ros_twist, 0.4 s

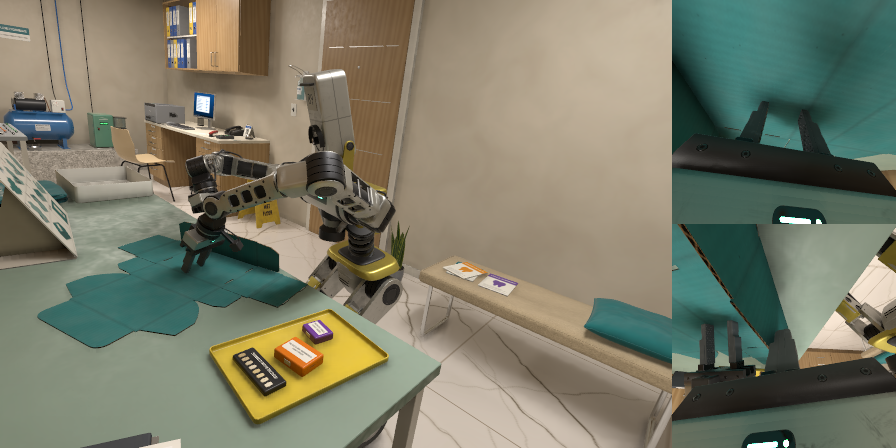R 404 -61 68, -15 49 -86, -87 -48 -12, 0. L 504 23 18, 21 -38 -90, 88 48 0, 43. Base. Camera 748 975 476, -57 -76 -31, -82 57 10

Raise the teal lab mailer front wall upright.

right_twist: {linear: {x: -0.099, y: -0.137, z: 0.010}, angular: {x: -0.24, y: 0.15, z: 0.01}}
right_gripper: {position: 0.000}
left_twist: {linear: {x: -0.145, y: 0.031, z: 0.186}, angular: {x: -0.03, y: -0.18, z: -0.01}}
left_gripper: {position: 0.044}
cmd_vel: {linear: {x: 0.000, y: 0.000}, angular: {z: 0.000}}
